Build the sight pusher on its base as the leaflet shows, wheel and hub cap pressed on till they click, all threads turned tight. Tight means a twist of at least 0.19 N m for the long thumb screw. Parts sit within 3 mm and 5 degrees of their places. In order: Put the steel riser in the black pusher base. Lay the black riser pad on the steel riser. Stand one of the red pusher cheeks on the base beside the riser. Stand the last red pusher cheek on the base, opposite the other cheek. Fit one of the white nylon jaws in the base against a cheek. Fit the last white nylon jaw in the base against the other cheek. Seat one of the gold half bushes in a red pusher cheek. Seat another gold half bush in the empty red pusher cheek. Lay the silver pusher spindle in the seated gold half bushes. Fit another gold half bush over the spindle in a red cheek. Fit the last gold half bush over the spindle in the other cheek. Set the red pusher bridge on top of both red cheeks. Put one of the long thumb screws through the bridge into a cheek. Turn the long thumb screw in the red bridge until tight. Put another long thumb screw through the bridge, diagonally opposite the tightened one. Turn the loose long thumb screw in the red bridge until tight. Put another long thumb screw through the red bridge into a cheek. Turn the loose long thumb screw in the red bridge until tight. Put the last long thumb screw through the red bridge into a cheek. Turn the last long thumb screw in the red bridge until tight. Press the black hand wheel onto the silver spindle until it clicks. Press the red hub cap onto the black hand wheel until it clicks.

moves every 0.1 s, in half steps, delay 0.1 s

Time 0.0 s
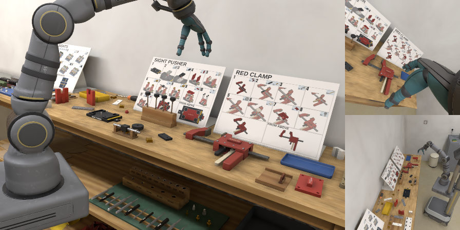C516 R515515476500600500582500557081t513490603i518589604m503590605e430501433

hold
B500502501
B501507503
R500500500 B501515505
B502523508
B502531511
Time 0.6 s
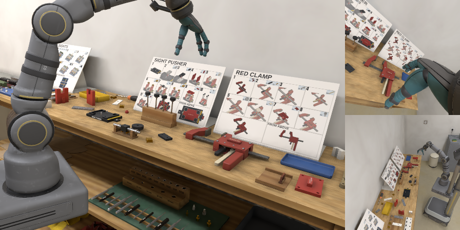C516 R513515480500600500581500558081t513490603i518589604m503590605e428501435

B502538514
B503545516
B503552518
B504558520
B503563522
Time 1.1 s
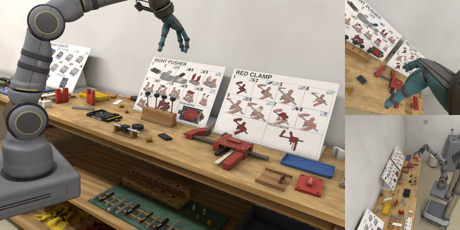C516 R498515505500600500578500562081t513490603i518589604m503590605e416501454

B504567524
B504570526
B504573527
B504576527
B504578527
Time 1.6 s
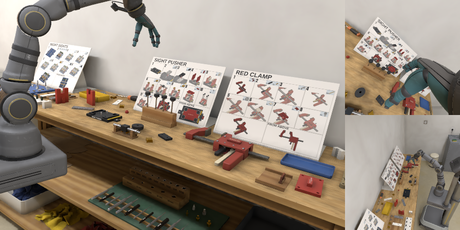C516 R471515542500600500572500569081t513490603i518589604m503590605e395501483

B504578528
B504577528
B504575527
B504573526
B504571525
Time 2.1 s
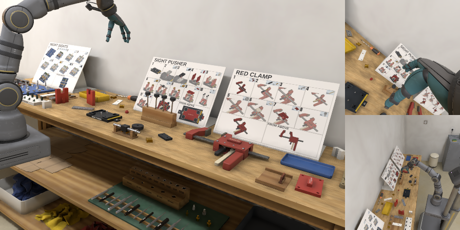C516 R433515584500600500565500576081t513490603i518589604m503590605e361501520

B504567524
B504563523
B503557521
B503552518
B503545516
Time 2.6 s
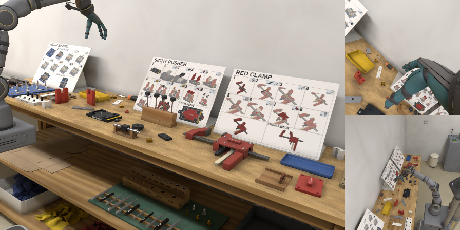C516 R406515610500600500559500581081t513490603i518589604m503590605e341501539

B503538514
B502531511
B501523508
B501515505
B501507503
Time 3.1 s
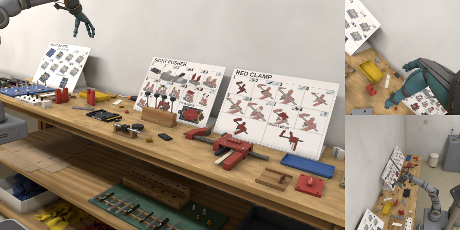C516 R389515625500600500556500583081t513490603i518589604m503590605e325501553

hold
hold
hold
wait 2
Ri499500500m500489500
Ri497500500m500467492
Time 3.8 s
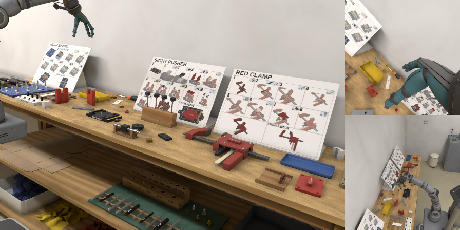C516 R388515625500600500555500583081t513490603i518589604m503590605e324501553

Ri496500500m501452473
Ri496500500m502461461
Rm502480466
Rm501495482
hold
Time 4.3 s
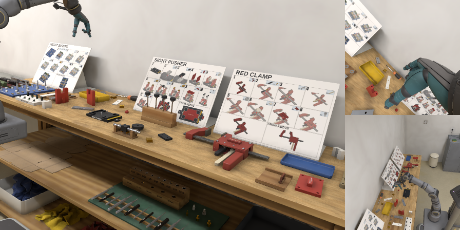C516 R388515625500600500555500583061t513490603i513588604m505538569e324501553

Rm500500498
R503504503t500504501i500495501
R505512510501504502500t500510501i500490501
R508530523504508507500t500512501i500488500
R512556543509512513500t500513500
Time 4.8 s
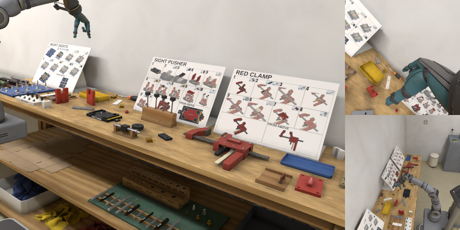C516 R389516626499600500556500583049t513496605i513579606m505537562e324501553

R515578561514516517500i500496499
R520596573517520520500t500511500i500492500m500500499
R520602579517524520500t500502500i500498500m500499500
R522606582519524520500t500507500i500492500m500499500
R522606582519524520500t500499500i499500500m500500501
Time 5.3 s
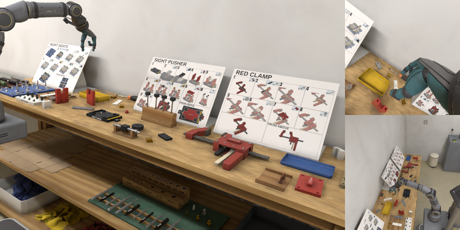C516 R392535640487598512568500574031t513509605i513570605m505536562e328503558

R520606581522524519500t500499500i500501500
R520606579522524519500t500498500
R520606581524524518500i500501500
R520606579524524518500
R520606579525526516500
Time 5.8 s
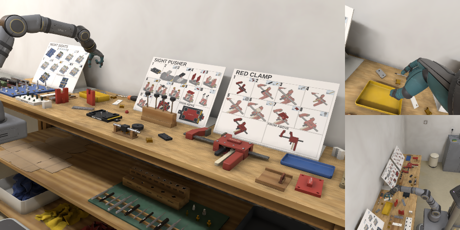C516 R396558659476592530580501560031t513509605i513570605m505537563e334509568

R520606579525526514500
R520608581525526514500
R519606578526524512500
R516600572524522511500
R514586558521518508500
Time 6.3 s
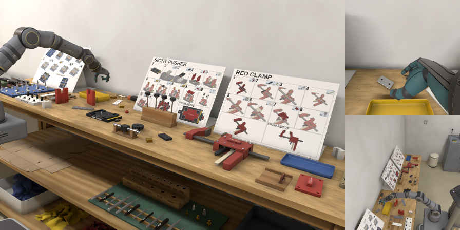C516 R401582677474582551590501544031t513509605i512570605m505537563e342520580

R510564538515512505500
R506542523510508503500
hold
hold
hold
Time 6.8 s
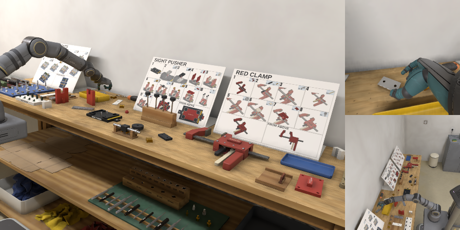C516 R402593684476576560593500537031t513509605i512570605m505537563e347530586

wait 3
R499504504500498500500
R495510509
R492520514
R488526519501498498500
R489528522
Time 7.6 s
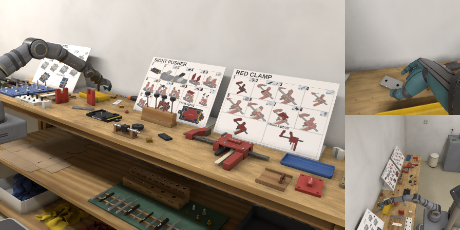C516 R401596686475577559592500538031t513509605i512570605m505537563e347531587

R492526521
R494520515
R495514511
hold
hold
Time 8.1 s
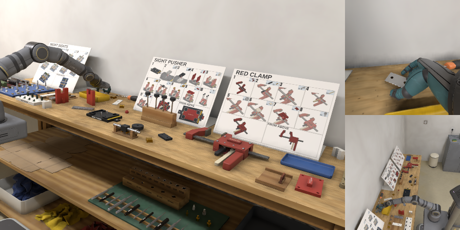C516 R399600690475577559592499539031t513509605i512570605m505537563e347536590

hold
Rt500503500i500497500
Rt500505500i500495500
Ri500495500
Rt499505500i500495500
Rt499504500i500495500
Rt499504500i500495500
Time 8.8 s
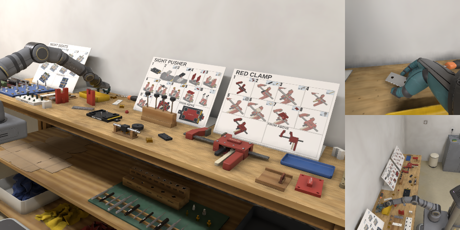C516 R399601690475577559592499539023t513514605i513563605m505537563e347536590

Rt500504500i500495500
Rt500504500i500495500
Rt500505500i500499500
Rt499505500i500501500
Rt500503499i501496499
Rt500508498i501489498m500500498
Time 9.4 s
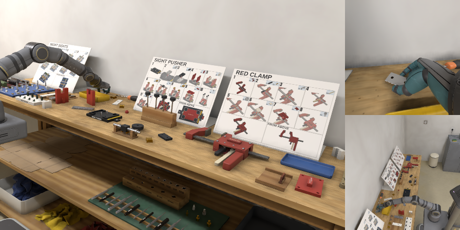C516 R399601690475577559592499539015t513520604i513558605m505537562e347536590

Rt501513496i502483495m500500497
Rt501516496i502483495
Rt500511497i501489497m500500497
R501488498t500506499i501494499
R502476492500502500500m500500497
R507452477500504500500
R511432455500506500500m500500497
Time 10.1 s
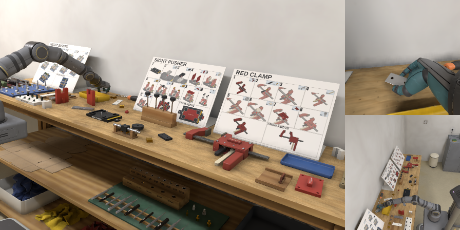C516 R400597689476577560592499538015t513519604i513558605m505537557e346534589

R517414430500510500500t501508498i501492498
R522410411500512500500t501510498i501490498m500500498
R525418395499516502500t502511497i502489497m500500498
R528434385499518502500t502513497i502487496
R528458377499520502500t502514497i502486496m500501498
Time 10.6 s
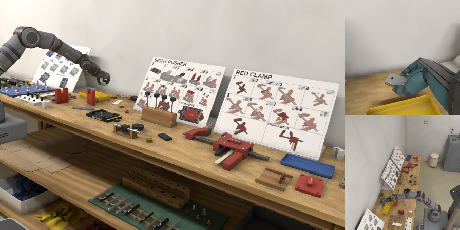C516 R404580670482576562596500529015t513520604i513557605m505537554e341516576

R530478369498524499500t502516496i502485495
R531492365498526499500
R532498363498526499500
R533500362499528502500
R533500362499530502500
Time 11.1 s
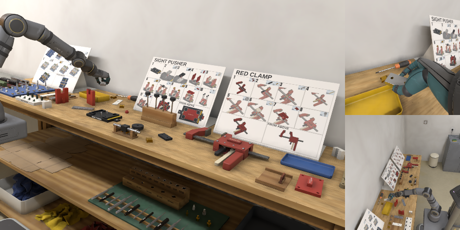C516 R411577641494576564600499510015t513520604i513557605m505538553e337506559

R533500362499536502500
R533502362500538500500
R533502362500540500500
R533504362498542499500
R529512365498542501500
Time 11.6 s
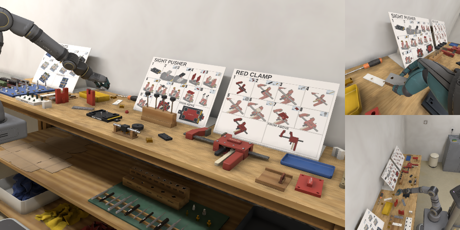C516 R418577613511576564599500484015t513520604i513557605m505538553e331502550

R528522369499544502500
R529538373500544500500
R529552381500542500500
R523560400498536499500
R518558424498528499500
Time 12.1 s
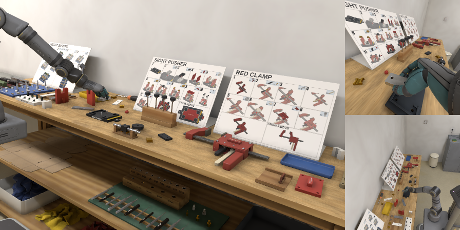C516 R424584585530576557589500453015t513520604i513557605m505538553e328501547

R512546453498518499500
R507532477
hold
hold
R500500500t503516496i501485496
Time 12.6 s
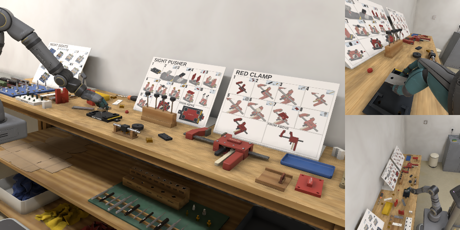C516 R426592577536577553583499445015t513520604i513557605m505538553e334503548

hold
hold
hold
hold
R499498502500498500500
R499500502501496498500
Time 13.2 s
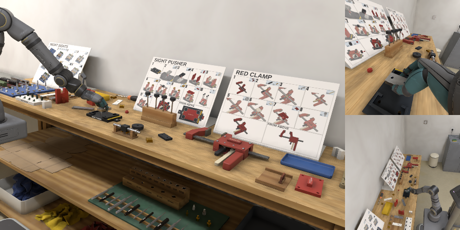C516 R426592577536577553583499445015t514520604i512557605m505538553e334503548

R499502502
R499504502501496498500
R499506502
R500510500
R500514500
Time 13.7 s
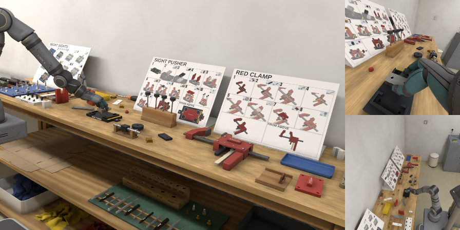C516 R426593577535576554585499447015t514520604i512557605m505538553e334503547

R502516501
R500516500
R500516500
R500514500t500516496
R502510501
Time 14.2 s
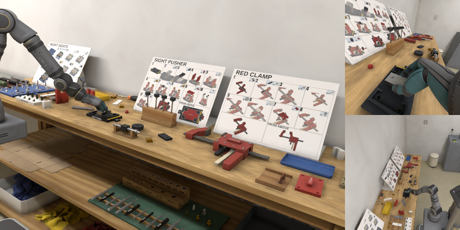C516 R426596577535576554585499447015t514520604i512557605m505538553e337504547

R502506501
hold
R500500500
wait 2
Rt500508498i501492498
Rt500499500i500499500
Ri500501500
Rt500499500i500502500
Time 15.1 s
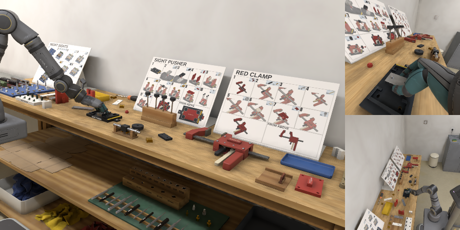C516 R426598577535576554585499447018t513518604i512559605m505538553e338504548

Rt500498500i500502500
Rt500497500i500502500
Rt500492500i500508500m500499504
Rm500500505
Rt499495500m500500505
Rm500500505
Rm500500504
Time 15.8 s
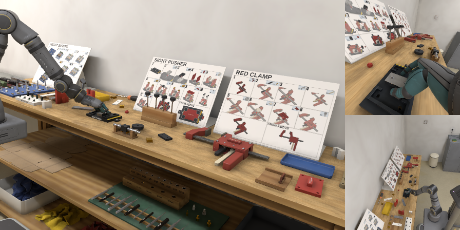C516 R426598577535576554585499447029t513510604i512567605m505537558e338504548

Rm500499504
hold
hold
R500490500t499498500i500502500
R502478501
R504458499498496501500i501502500
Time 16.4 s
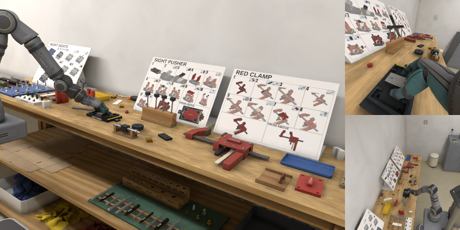C516 R426597577535576554585499447030t513510604i512568605m505536562e338504548

R511442499495490503500t501500500
R520430496490480505500t500501500
R527428493485472508500
R532430491481466509500
R532436491481468509500
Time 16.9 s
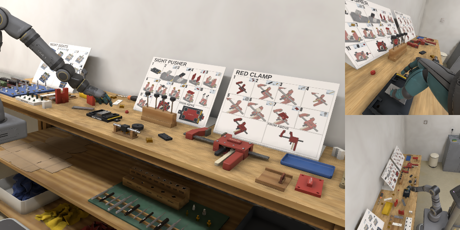C516 R429584577526581553591499458031t513509604i513570605m505536562e331502544

R526448491486474506500
R516464496491482503500
R509482498496490501500
hold
hold
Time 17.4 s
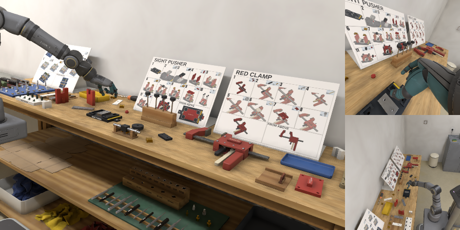C516 R433575575515586549596499473031t513509604i513570605m505536562e331502542

hold
hold
B499493500
B497482500
B495467500
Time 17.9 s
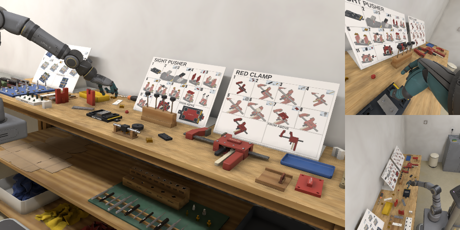C516 R434575574515586549596498473031t513509604i513570605m505536562e332502541

B493455500
B491445500
B490438500
B489434500
B489433500
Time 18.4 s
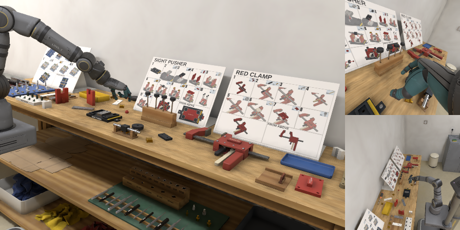C516 R453575556515586549596499473031t513509604i513570605m505536562e349502525

B490436500
B491442500
B492450500
B494461500
B496475500
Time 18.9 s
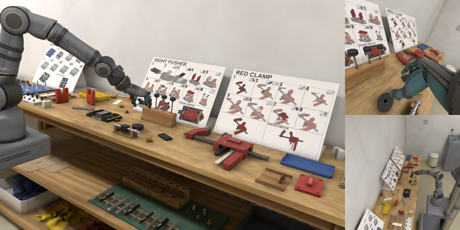C516 R475575536515586549596499473031t513509604i513570605m505536562e372502504

B498489500
hold
hold
hold
hold
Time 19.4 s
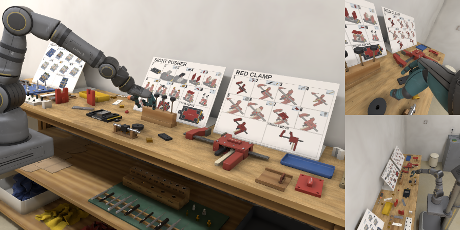C516 R478575533515586549596499473031t513509604i513570605m505536562e377502500

Rt500499500i500501500
Rt500495501i501506501m499501510
Rt500488501i504513501m499508527
Rt500484499i505514499m499532539
Rt500486498i506512498m501551532
Rm501539515
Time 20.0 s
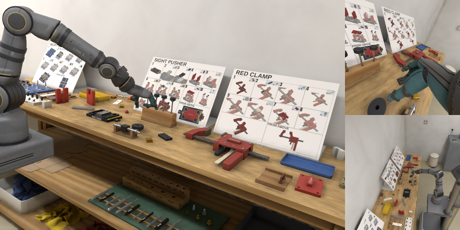C516 R478575533515586549596499473053t512498605i516583606m504544590e377502500

Rm501525502
Rm500511499
hold
hold
R504502499498496501500t500509501i500495501m500493500
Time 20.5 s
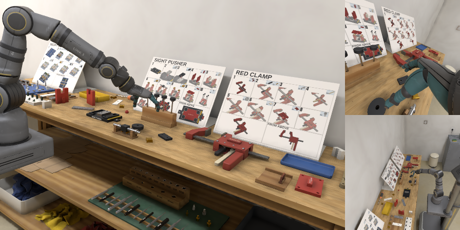C516 R478575533515586549596499473081t512490603i520589604m505589605e377502500

R509504498496490501500t500515501i500489501m500488500
R518508497489482503500t500515501i500487501m500488500
R524514495484474504500t500511500i500489500m500488500
R531518493478466504500t500505500i500491500m500495500
R534520491477462501500t500504500i500497500m500495500
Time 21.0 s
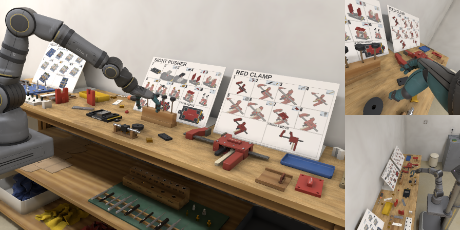C516 R480576532509589545598499483057t512505605i520575606m505576605e381503499

R536520492477460501500t500501500i500502500m500499500
R534520491475460499500t500505500i500501500m500497500
R534520489476460497500t500501500i500499500
R534520491476460495500t500503500i500499500
R533518493476460495500t501509499i500496499m500495499
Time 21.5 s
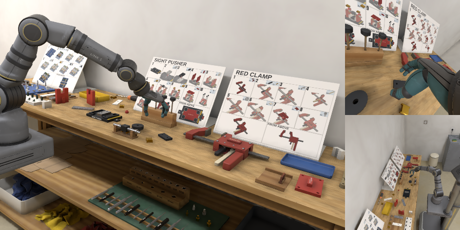C516 R487581529497596528599499513049t512510605i520572606m505571605e392508495

R533520493477462493500t500499500i500498500m500499500
R531520493478462491500i500499500
R531522493478462491500
R529522492480464490500t500497500
R525524493482468491500
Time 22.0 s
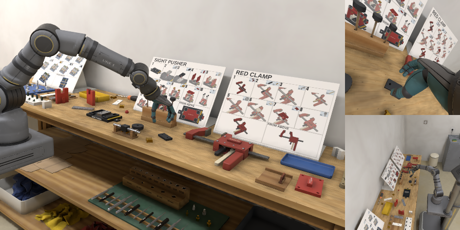C516 R495586527496600508589500545047t512510605i520570606m505569605e403517492

R518524495488478492500
R509520497493486496500
R504512499
hold
hold
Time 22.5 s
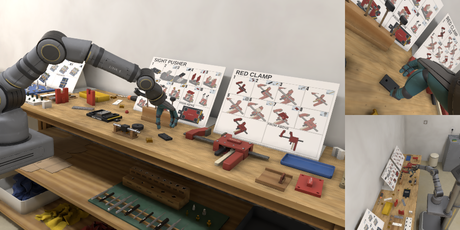C516 R499591525500600500582500557048t512509605i520570606m505569605e406520491

R499500502
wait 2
R500506500
R500516500
R502528501
R502536501
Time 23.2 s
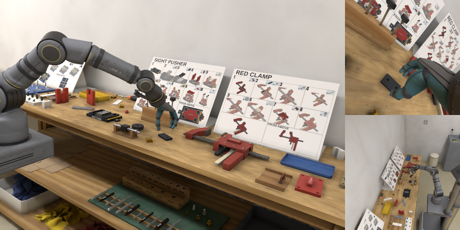C516 R499592525500600500582500557048t512509605i520570606m505569605e406521491

R502540501
R500538500
R500528500
R500518500
R500510500
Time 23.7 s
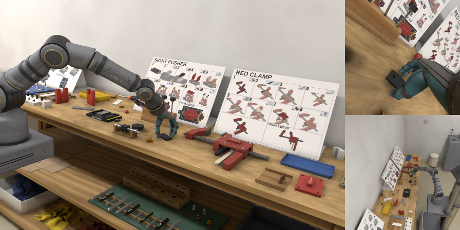C516 R499600525500600500582500557048t512509605i520570606m505569605e409523491

hold
hold
Rt500505500i500496500m500495500
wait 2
Rt500505500i500495500m500495500
Ri500495500m500495500
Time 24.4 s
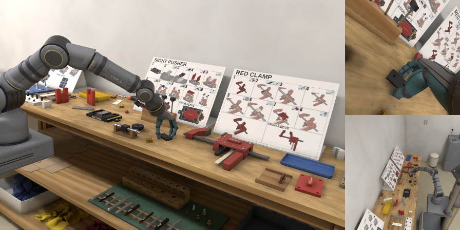C516 R499601525500600500582500557043t513511605i520568606m505565605e409524490

Rt500505500i500495500m500495500
Ri500494500m500495500
Rt500505500i500494500m500495500
Rt500505500i500493500m500495500
Rt500506500i500493500m500495500
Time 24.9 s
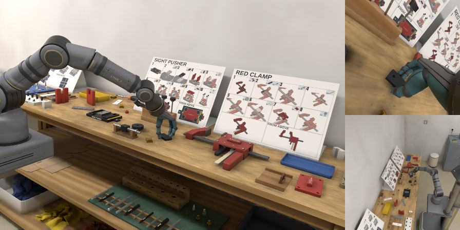C516 R499600525500600500582500557033t513515605i520563606m505558605e409524490

Rt500501500i500492500m501500500
Ri499492499
Ri499491499
Ri499493499
Rt501509499m499496499
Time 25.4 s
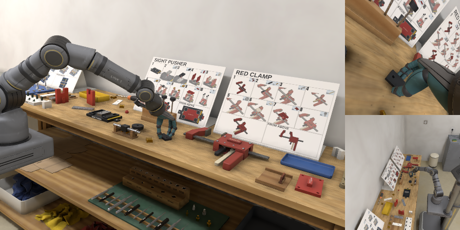C516 R499600525500600500582500557028t512516605i520556606m506557605e409524490

Rt501516497i499493498m499494498
Rt502521495i498490497m499492497
Rt502519495
R498502501t502519495i498488496m500491497
R498494501498502499500
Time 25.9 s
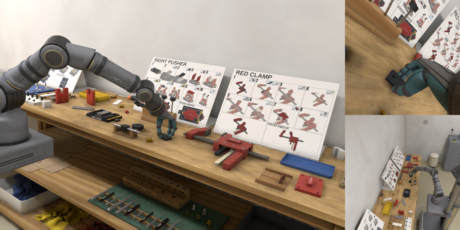C516 R499600525500600501582499557025t512518605i520555606m505556605e409524490

R489480507498506499500
R473466519500512500500
R454458536500522500500
R433462551499530502500
R417466561498538501500
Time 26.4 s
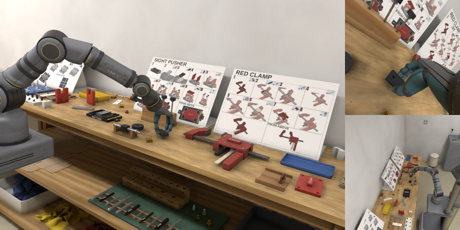C516 R494595529501600500587499549025t512518605i520555606m506555605e401515496

R410468565499542502500
R407470568500544500500
R407474568500544500500
R407482568500544500500
R409490569499544502500
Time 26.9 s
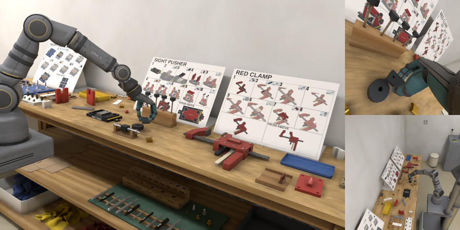C516 R476589542500600500597500523025t512518605i520555606m506555605e385506510

R409496569498544501500
R409498567498544499500
R409498567498544499500
R409500567498544499500e478500518
R409500569499544502500
